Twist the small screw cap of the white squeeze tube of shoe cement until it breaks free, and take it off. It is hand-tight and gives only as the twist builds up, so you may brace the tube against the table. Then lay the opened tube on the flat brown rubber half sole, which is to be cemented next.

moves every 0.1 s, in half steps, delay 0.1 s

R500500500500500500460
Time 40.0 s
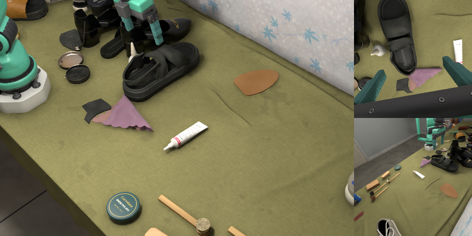C546 R458717537513599499570490429110

R503500493498490500460
R505502483496474501460
R511504465493450504460
R516508448489426504475
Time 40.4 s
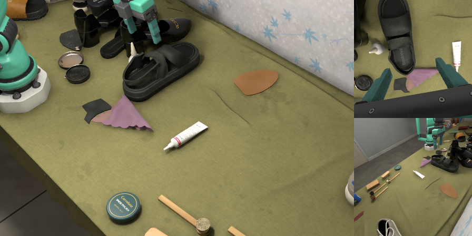C546 R459718535513599499575489434074

R520510437487406507500
R522516430487396507500
R522518426487390507500
R524522426487388507500
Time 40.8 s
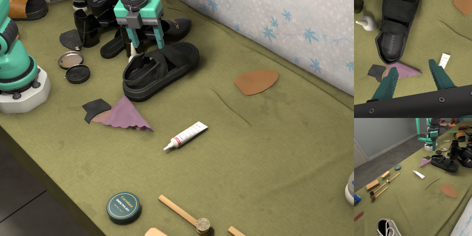C546 R462719526510599498597489478060

R523526424489388506500
R524530426489388506500
R523532424491386508500
R524536426491384508500
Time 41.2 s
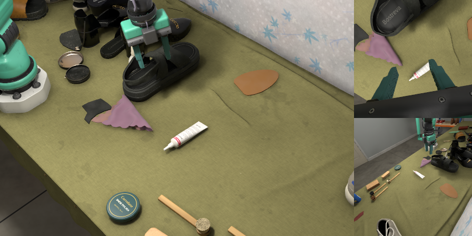C546 R465723516508600498595493530060

R523540424493382507500
R524542426493382507500
R524544426495382505500
R522546426495382505500
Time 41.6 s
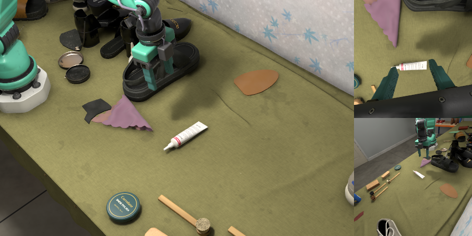C546 R469730502505600498553499585060

R522548426497382505500
R522550426497382507500
R524552426499382506500
R522554428499384504500
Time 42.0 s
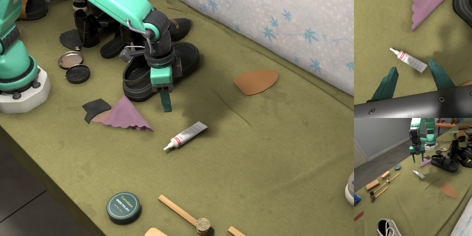C546 R472736492503600499500501600060

R521552434501392504500
R516544448500412502500
R513530463500438502500
R506518478500464500500
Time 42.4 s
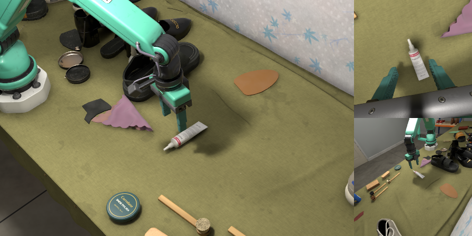C546 R476745481500600500440500580060

hold
hold
hold
hold
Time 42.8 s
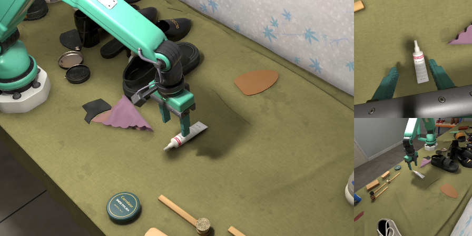C546 R476746479500600500432500573060

R494508499500500500472
R485518499500502500500
R475534497
R469548496500504500500
R469558496
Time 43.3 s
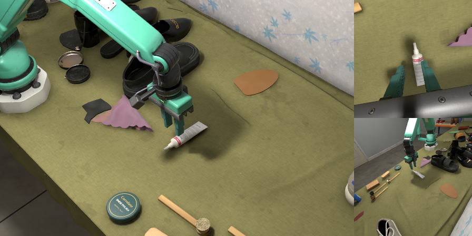C546 R475749479500600500432500573032

R474564495500504500500
R483560495
R489556498
R496542499
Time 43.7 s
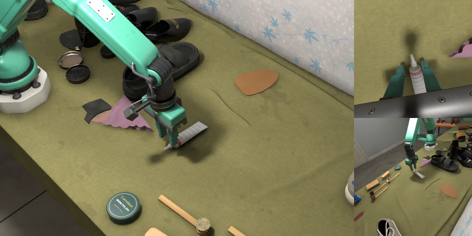C546 R470758478500600500434500575032

R498530500
hold
hold
hold
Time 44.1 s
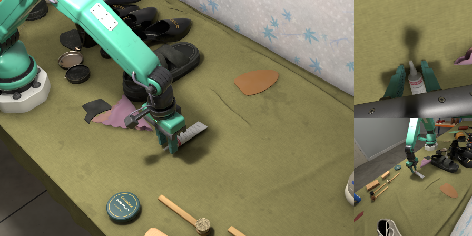C546 R470764478500600500434500575032

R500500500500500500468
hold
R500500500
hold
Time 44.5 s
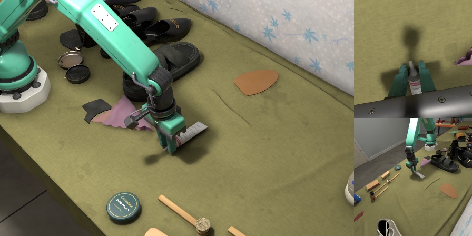C546 R470764478500600500434500575014

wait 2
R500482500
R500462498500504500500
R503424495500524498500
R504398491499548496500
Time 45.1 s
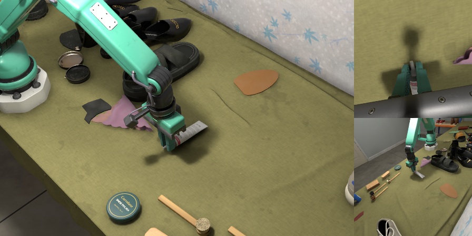C546 R470762478500600500434500575013

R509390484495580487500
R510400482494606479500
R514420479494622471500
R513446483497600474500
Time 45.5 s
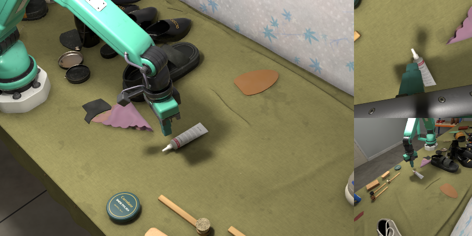C546 R471746476505600497464505593000

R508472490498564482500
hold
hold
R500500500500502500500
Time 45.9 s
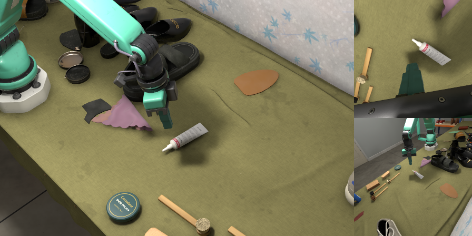C546 R472740474514599491507508599000

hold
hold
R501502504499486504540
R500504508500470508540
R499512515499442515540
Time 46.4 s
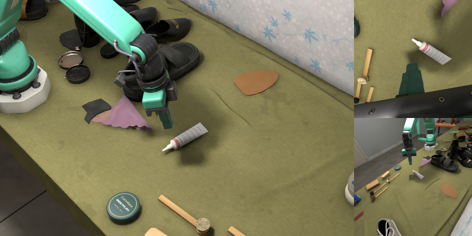C546 R472740474514599491507508599000

R498520521502420520540
R499530523502406522522
R501534522504406522500
R500534518506422517500
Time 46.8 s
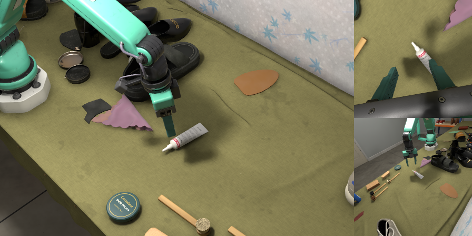C546 R472742477507600496471506595060

R499526515504444511500
R498516509503468505500
hold
R500502502500494502500
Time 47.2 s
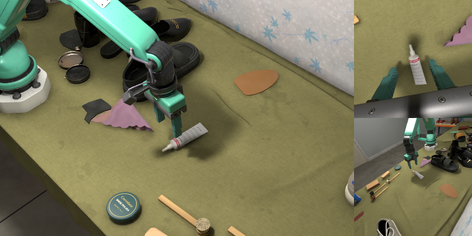C546 R472747479500600500439500579060

hold
hold
R500500500500500500500
R500502498500500500472
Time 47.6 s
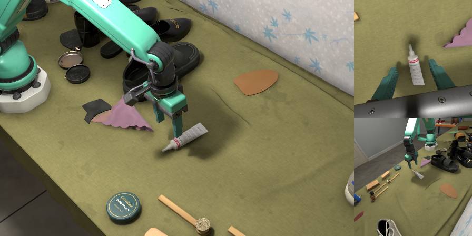C546 R472747480500600500436500577060

R495514495500502500500
R490528492
R483552487500504500500
R483568485500506500500
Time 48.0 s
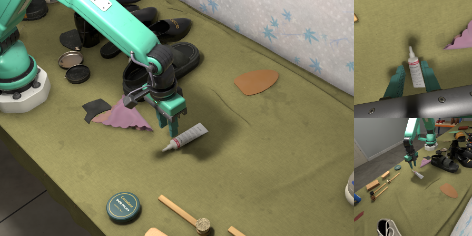C546 R471749479500600500437500578032

R485574489
R491570494
R495554497
R498538498
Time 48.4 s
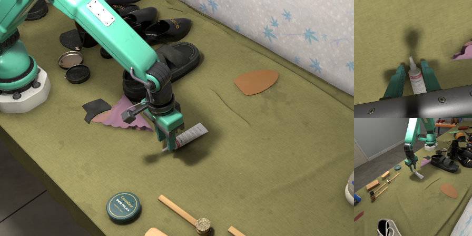C546 R469760477500600500439499579032

R500522500
R500510500
R500504500
R500500500500500500468
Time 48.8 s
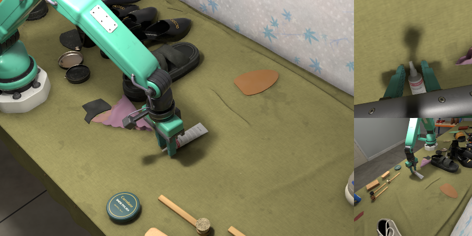C546 R469764477500600500439500579032

hold
R500500500
hold
hold
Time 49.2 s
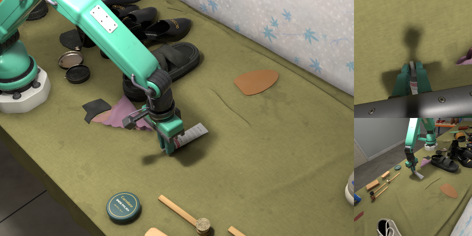C546 R469764477500600500439500579013

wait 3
R500482500
R500460500500504498500
R503424495500522498500
R504396491497546495500
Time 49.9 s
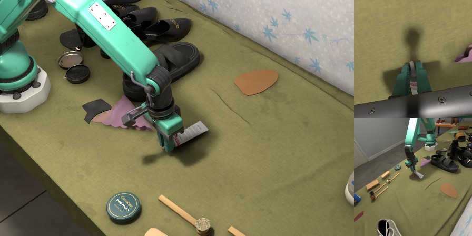C546 R469761477500600500440500580013

R509390486496578489500
R513398483494604479500
R516420480494620471500
R518436480497628464500
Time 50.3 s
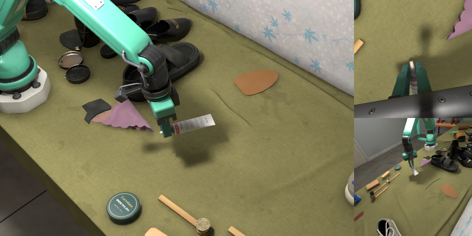C546 R471745475506600496477505597013

R518450480501630457500
R522458479504628452500
R524466477510626447500
R526470476517626441500
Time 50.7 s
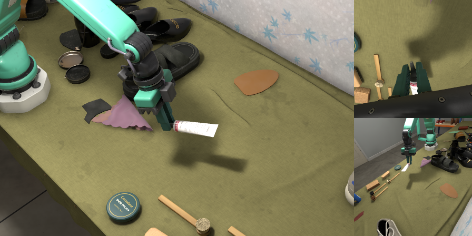C546 R473737472521597487538504592013

R526474476522626436500
R527476474527622431500
R529480472534618428500
R528482470539614423500
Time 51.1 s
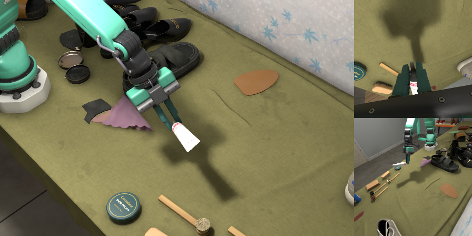C546 R478733467541587474587471540013

R528484470544610417500
R526486468547604413500
R526486466553598409500
R523488465558592406500
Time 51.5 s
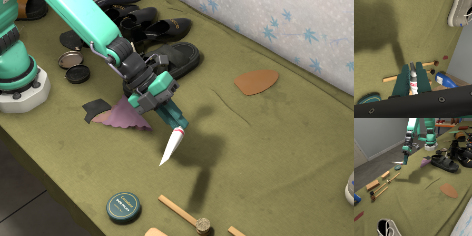C546 R482730463558572462571432479013

R521490463561586402500
R521494461565578399500
R519498461566570395500
R516504460569562390500
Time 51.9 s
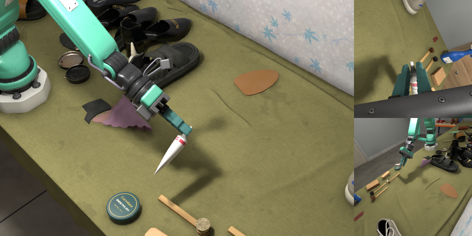C546 R486729457571552452510426434013

R514508460567552390500
R512516461564542393500
R510518467549528410500
R507516474531516432500
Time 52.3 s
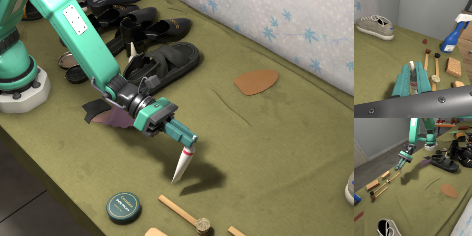C546 R489731451579526444454464419013

R505512485514508458500
hold
hold
hold
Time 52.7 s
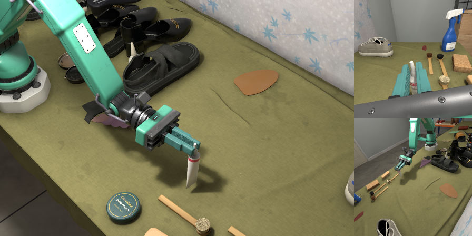C546 R489733448580512442444484419013

hold
R500508498
R499516496
R497522496
R497522496
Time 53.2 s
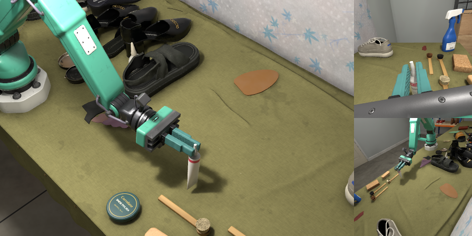C546 R489733448580512442444485419013

R498518498500500500500
R498514498500500502500
R498514500506500507500
R494514501511500516500
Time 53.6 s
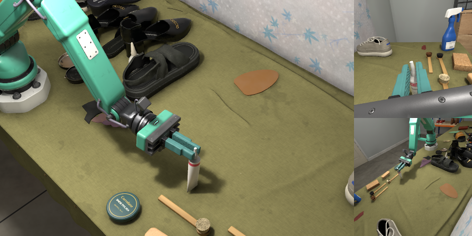C546 R489736448580511441443484419013

R487514507522500528500
R478516513528500539500
R472516514534500548500
R470518514537500552500
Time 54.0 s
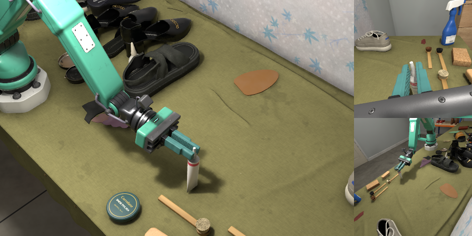C546 R488736448579523443445485418013

R475518509540502553500
R482518504540502553500
R487516497540502553500
R489516496540502553500
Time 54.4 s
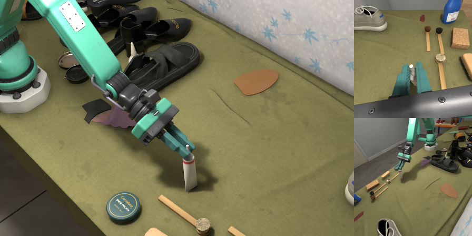C546 R485737450568553450448487416013

R489516494540502553500
R489516496540502553500
R489516494540500553500
R489516494540500553500
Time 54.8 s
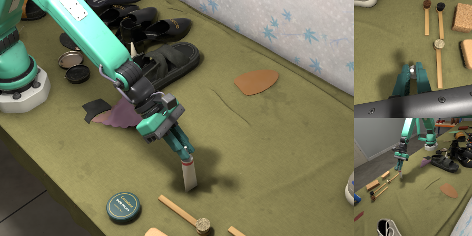C546 R485738448550578463450491414013

R494514493539500551500
R500514490539502551500
R504514489536502548500
R506512489533500542500
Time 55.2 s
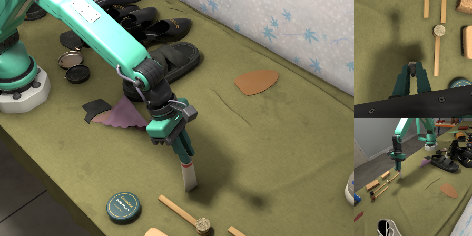C546 R484739447526594480452495413013

R506512489528500537500
R502512491523500530500
R499514496517500523500
R496520499511500514500
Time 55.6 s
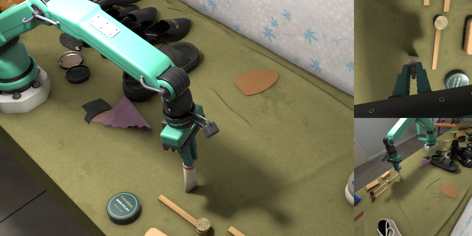C546 R486739445507600495452499412013

R496524501
R496530503
R496534503
hold
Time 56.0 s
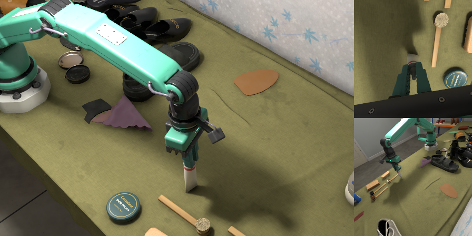C546 R486739445502600499452500412013

hold
hold
R491536508
R488542511503498504500
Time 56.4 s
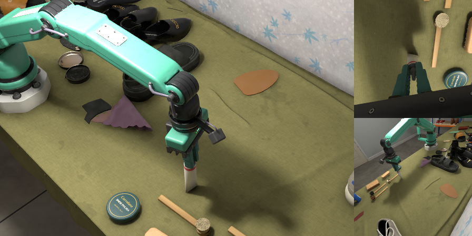C546 R486740444501600499452500412013

R488544513503492504500
R490544510503482504500
R492544510503464504500
R492542510503444505500
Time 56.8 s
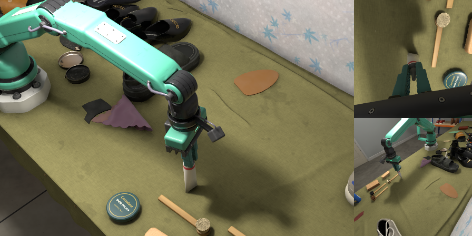C546 R486740445502600499456500410013

R492542510503426505500
R492542510503416505500
R494542509501410504500
R492542510501408504500
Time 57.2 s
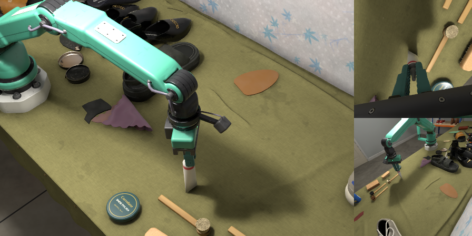C546 R486740446502600499492499400013

R491542508501414504500
R491542508503424504500
R493542506503446504500
hold
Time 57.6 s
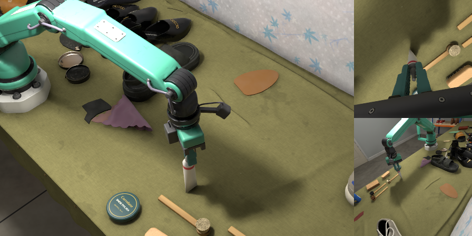C546 R485740447502600499536498407013

hold
hold
R493542504503498504500
hold
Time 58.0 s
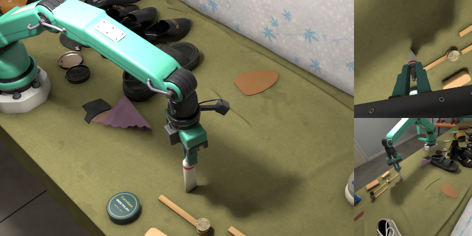C546 R485740447502600499544498410013

R493542504503496504500
R493540506503476504500
R493538506503452504500
R491534508501418504500
R489532508501392504500
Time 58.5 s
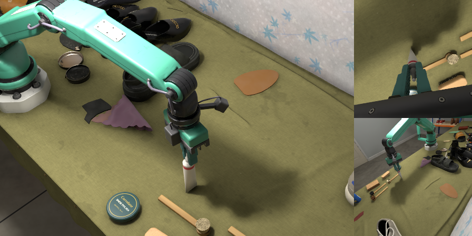C546 R485740447501600499556498417013

R489528506501376504500
R489526506501368504500
R489522504501366504500
R488520502501364504500
